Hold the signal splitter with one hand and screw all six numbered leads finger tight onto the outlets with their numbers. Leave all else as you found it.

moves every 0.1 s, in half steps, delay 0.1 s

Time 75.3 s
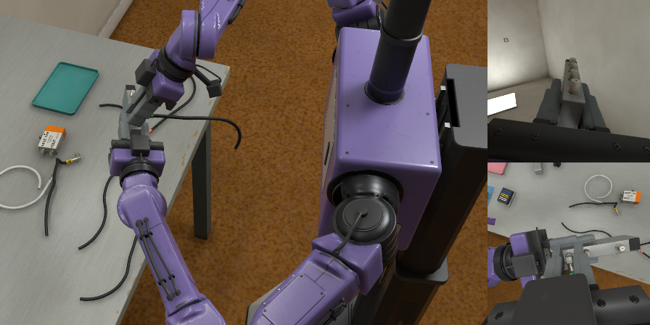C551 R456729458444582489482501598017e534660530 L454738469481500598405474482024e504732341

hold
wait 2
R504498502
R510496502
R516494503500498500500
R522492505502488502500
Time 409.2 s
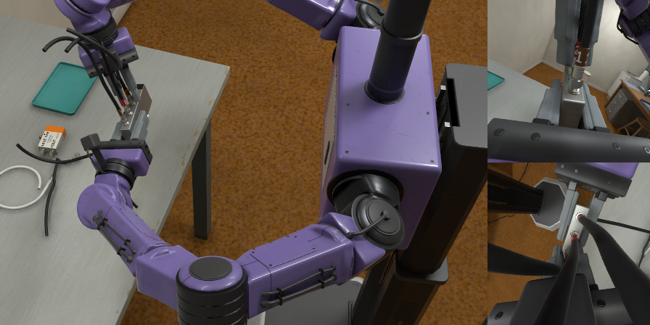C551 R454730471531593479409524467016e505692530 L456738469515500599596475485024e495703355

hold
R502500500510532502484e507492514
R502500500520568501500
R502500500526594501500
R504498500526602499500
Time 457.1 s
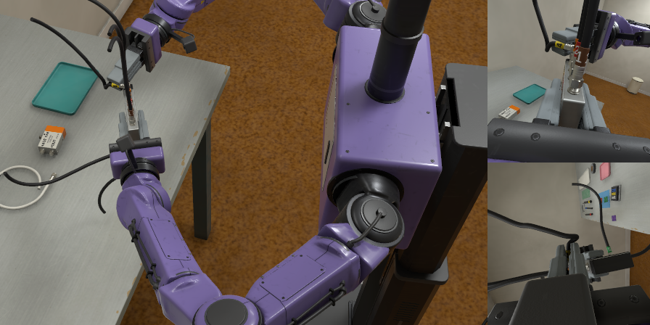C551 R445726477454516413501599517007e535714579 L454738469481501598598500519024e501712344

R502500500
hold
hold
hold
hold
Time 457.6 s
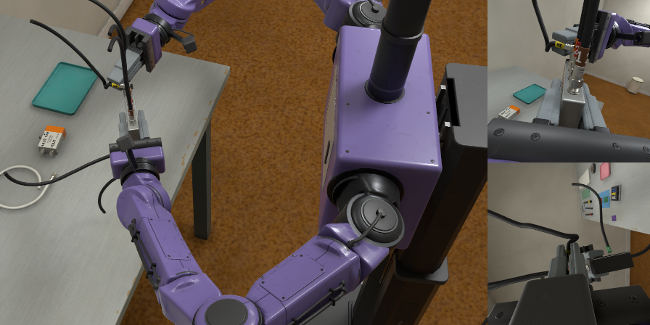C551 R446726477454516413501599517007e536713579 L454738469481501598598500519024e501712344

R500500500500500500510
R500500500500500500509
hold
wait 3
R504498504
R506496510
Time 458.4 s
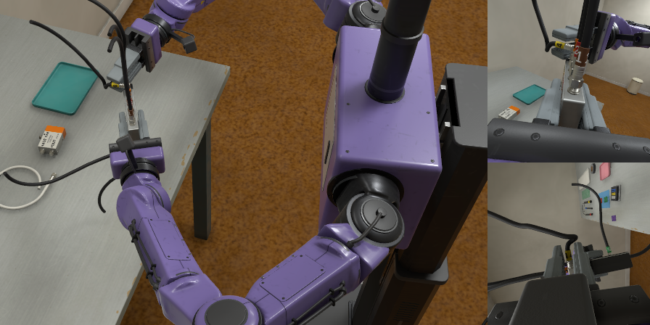C551 R445726477454516413501599517016e535714579 L454738469481500598598500519024e501712344

R513494521
R519492531504498504500
R523490531517488513500
R527490523533478527500
R525490511550466540500
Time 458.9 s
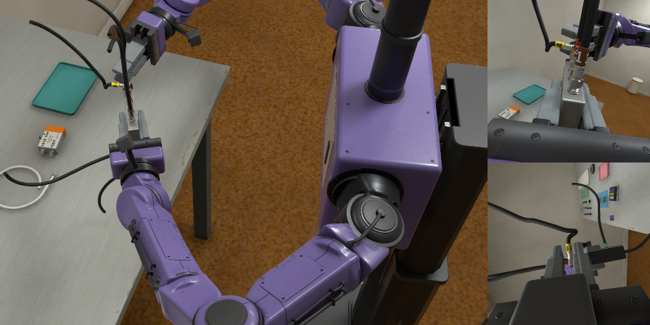C551 R449724482456518412496597522016e540712581 L454738469481500598598500519024e501712344

R522490503564458549500
R520492501573452555500e475462481
R520494501577450559500
R518494503577450561500
R516492505577450561500
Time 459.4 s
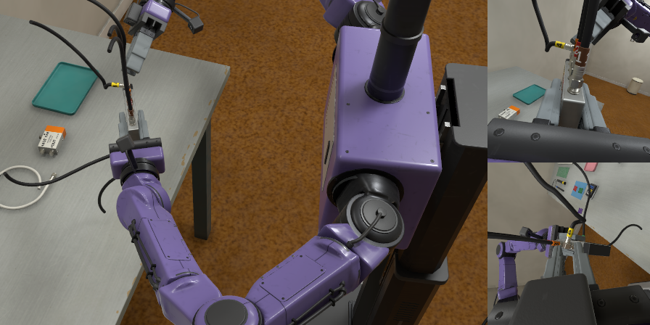C551 R453723483471544415454572553016e537706578 L454738469481500598598500519024e501712344

R514490507577452559500
R514490505575452555500
R506490502568446543500
R498490496563440525500e447456444
R485492489560432507500e422458417
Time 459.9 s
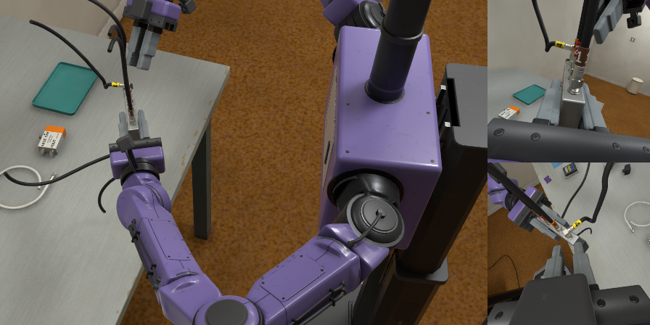C551 R456721484474575439414511550016e533695572 L454738469481500598598500519024e501712344

R477496483558426495500
R477496479552420492500
R481496477544414496500
R487496479534410500500
R491498482524406503500e448504412
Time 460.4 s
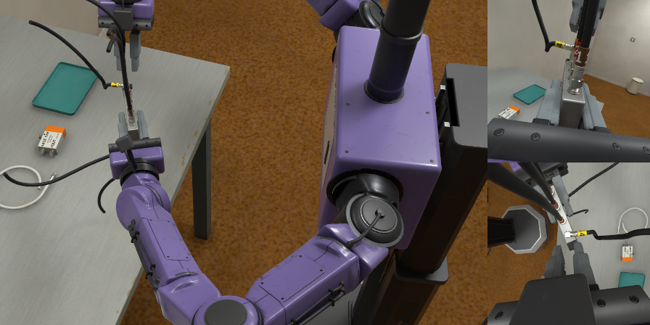C551 R452720481500594467400498496016e516687551 L453738469481500598598500519024e501712344

R493498486516404503500e457514424
R493502488510402502500e463518432
R493504488506402500500e469518435
R496504490502406498500e473518439
R496504492498420498500
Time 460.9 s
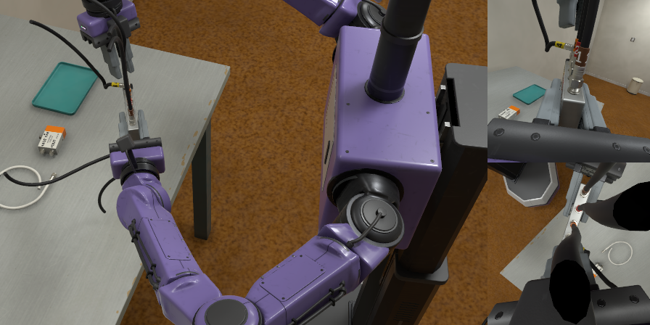C551 R450719478516598485429501430016e507689534 L454738469481500598598500519024e501712344

R498504496498438498500
R498502498498464498500
hold
hold
R502500500
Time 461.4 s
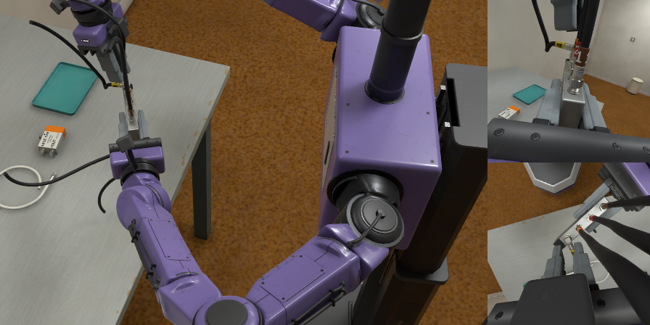C551 R449720477522597492465501406016e504691526 L454738469481500598598500519024e502712344

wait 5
R502500500
hold
hold
R500504500500488494500e501492482
R500508498497476488500
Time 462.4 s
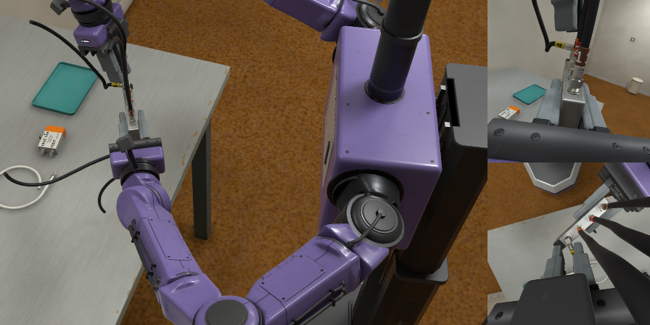C551 R449720477522597492464501407016e504691526 L454738469481500598598500519024e502712344

R500516496497470486500e496494458
R502524496497472488500e496500466
R504528498e497502488
R506528502500498496500e500502508
R506520504500518500500e505494524
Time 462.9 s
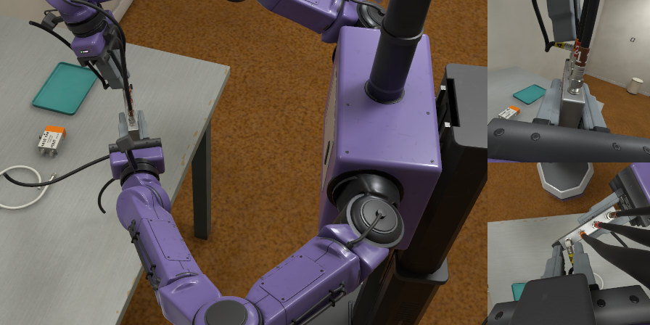C551 R449724476531595496481502402016e504690520 L453738469481500598598500519024e502712344

R504514504500534502500
R502512502500530504500
R502512500500518506500
R504514500
R504512500502502504500
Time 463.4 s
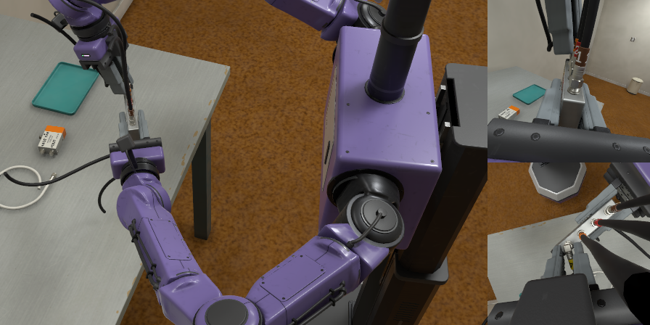C551 R450728477529595491466502406016e505690525 L454738469481500598598500519024e502712344

hold
hold
hold
hold
hold
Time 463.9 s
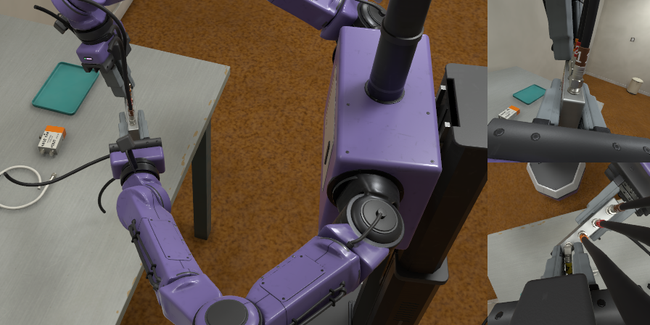C551 R451730477527596492465502406016e505690527 L454738469481500598598500519024e502712344

hold
hold
hold
hold
hold
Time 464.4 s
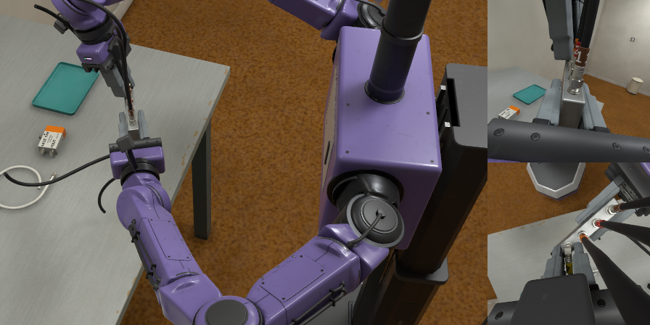C551 R451730477527596492465502406016e505690527 L454738469481500598598500519024e502712344

hold
hold
hold
hold
hold
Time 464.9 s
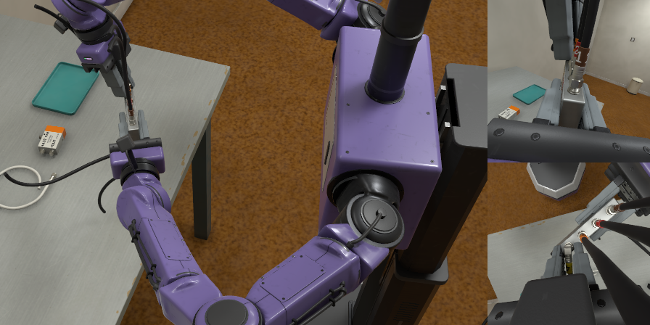C551 R451730477527596492465502406016e505690527 L454738469481500598598500519024e502712344

hold
hold
hold
hold
hold
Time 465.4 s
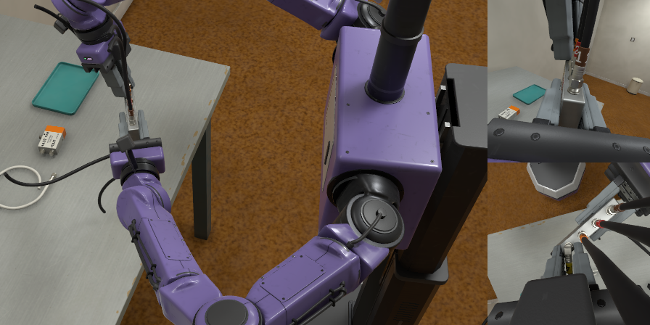C551 R451730477527596492465502406016e505690527 L454738469481500598598500519024e502712344

R502500500498538500484
R502500502498578502500
R504498506498604502500
R506498508498610502500e539470568
R508498506498610502500e543466562
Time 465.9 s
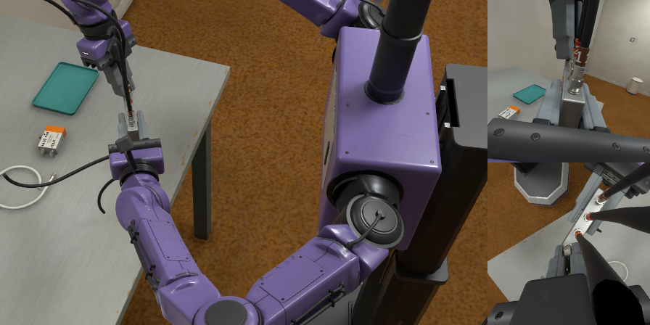C551 R451730477522596482434501425010e508687534 L453738469481500598598500519024e501712344

R508498504500612502500e549464556
R508498500500610502500
R508498500500610500500
R508498500498610500500
R508498500498610500500
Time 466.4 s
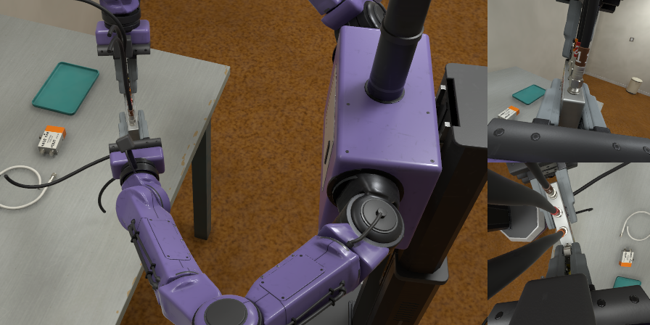C551 R452730478499596472400499499010e519678545 L454738469481500598598500519024e501712344

R508498498498610500500e551440480
R508498496498604502500e547442468
R506498496498572502500
R504498498500536500500
hold
